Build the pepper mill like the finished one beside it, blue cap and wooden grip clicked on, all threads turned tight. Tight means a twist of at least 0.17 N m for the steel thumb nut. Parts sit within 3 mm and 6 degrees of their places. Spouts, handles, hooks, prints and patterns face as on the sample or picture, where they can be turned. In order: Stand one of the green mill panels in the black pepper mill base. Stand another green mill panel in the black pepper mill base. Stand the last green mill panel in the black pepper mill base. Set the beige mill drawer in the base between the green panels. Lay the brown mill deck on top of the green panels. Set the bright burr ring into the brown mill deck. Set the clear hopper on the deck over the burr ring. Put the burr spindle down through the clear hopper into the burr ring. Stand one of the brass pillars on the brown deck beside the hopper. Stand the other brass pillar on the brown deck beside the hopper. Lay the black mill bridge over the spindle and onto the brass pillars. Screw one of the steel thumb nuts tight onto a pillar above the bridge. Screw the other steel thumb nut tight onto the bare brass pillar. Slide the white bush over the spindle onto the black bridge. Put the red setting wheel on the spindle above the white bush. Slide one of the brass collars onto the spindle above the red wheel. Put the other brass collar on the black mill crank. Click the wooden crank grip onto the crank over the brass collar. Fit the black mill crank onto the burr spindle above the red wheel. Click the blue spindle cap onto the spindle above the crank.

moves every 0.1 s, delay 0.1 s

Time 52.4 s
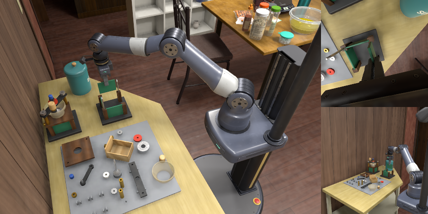C546 R427706487500600500464500593004e508635467

hold
R503505500
R505510501
R504508501
hold
R501499500
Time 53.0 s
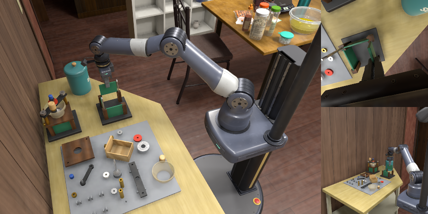C546 R428709488500600500464500593004e509634467

hold
hold
R501501500499500500500
R501503500
R501504500
R501504500
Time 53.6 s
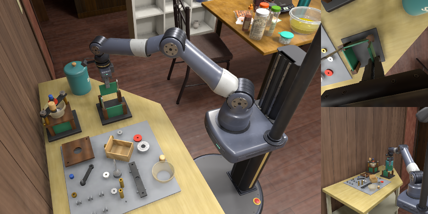C546 R428710488500600499464501593004e508635468

hold
hold
hold
R501508500
R501517500500500499500
R502522500
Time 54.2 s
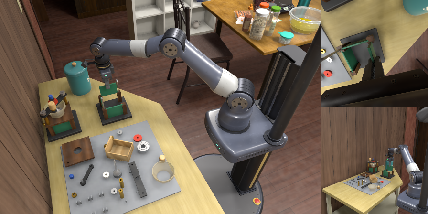C546 R428714488501600499464501593004e507637468

R501522500
R501522499
R501519499
R502514500
R502508500500500500500
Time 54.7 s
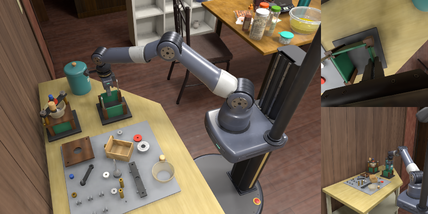C546 R428725488501600499464501593004e505640468

R501503500
hold
hold
hold
R501499500500500501511
hold
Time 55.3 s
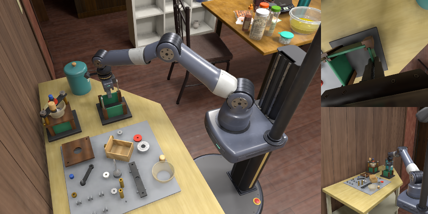C546 R428727488501600499464501593004e505641468

hold
hold
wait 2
R502487500
R502474499500499500506
R501459497
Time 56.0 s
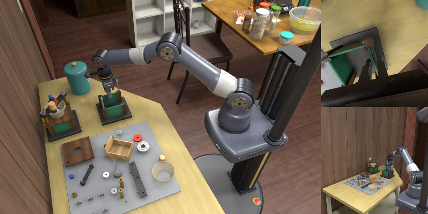C546 R428724488501600499464501593015e506638468

R502451492500497500500
R504447481500492500500
R506450468500488500500
R507464453500483500500
R509480443500478500500
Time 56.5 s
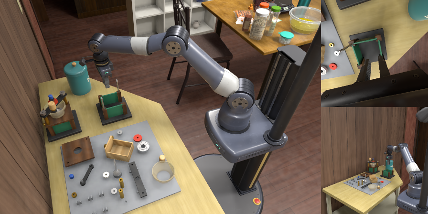C546 R430699477500600500451501587021e513628460

R510496438500476500500
R510505437500476500500
R509510437500476500500
R509513438500476500500
R510517440500476500500
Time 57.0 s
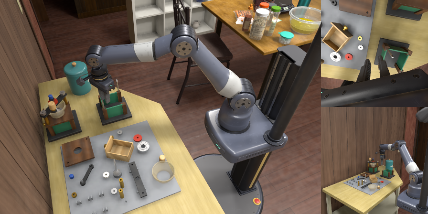C546 R435699444501600500418500557021e517622445

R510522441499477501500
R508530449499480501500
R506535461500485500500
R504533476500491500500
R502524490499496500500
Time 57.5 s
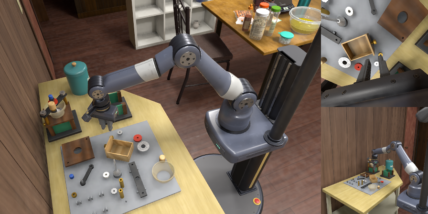C546 R439715417500600501403500524021e515625433

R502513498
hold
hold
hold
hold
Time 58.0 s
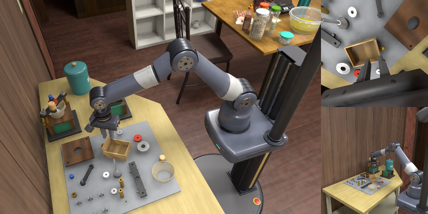C546 R439720415500600500402500522021e514626433

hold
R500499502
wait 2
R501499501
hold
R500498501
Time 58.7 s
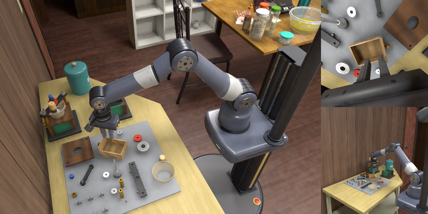C546 R439720416500600500403500522021e514627433

R493493502
R486489504
R484497505500501500500
R486508504
R492508502
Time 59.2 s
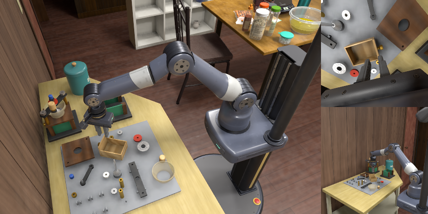C546 R432719417500600500403500523021e510631434

R498502501
R501499501500500501500
hold
hold
R501507500
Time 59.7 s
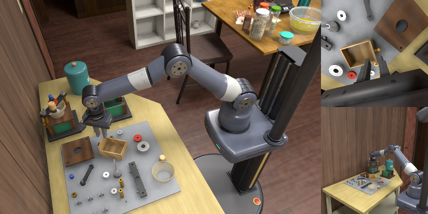C546 R431720418500600500403500523021e509632434

R501515500
R501519500
R501518501
R501513501
R500509501
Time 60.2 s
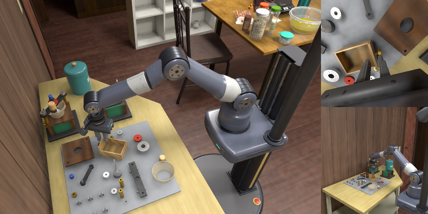C546 R431728417500600500403500523021e507635433

hold
R501501500
R501499500500500500479
hold
hold
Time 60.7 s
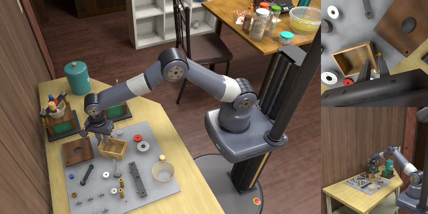C546 R431730417500600500403500523011e506636433

hold
hold
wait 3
R501490501
R501479501500501500500
R501468503500503500500
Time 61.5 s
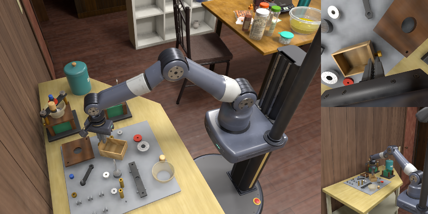C546 R431727417500600500403500523004e508634433

R503460506500506500500
R504450513500514500500
R506446521500524500500
R508449530500534500500
R510457536500541499500
